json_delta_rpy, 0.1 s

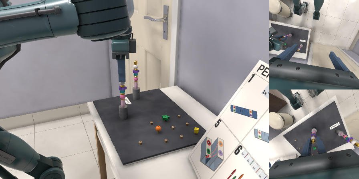R 440 -62 923, -1 -1 -100, 28 96 -1, 20. L 384 161 1130, 0 0 -100, 0 100 0, 110. Base. Camera 261 -740 1210, 28 86 -43, 95 -32 -3

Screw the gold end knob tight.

{"right": {"rotation": {"roll": 0.0, "pitch": 0.0, "yaw": 12.0}}}
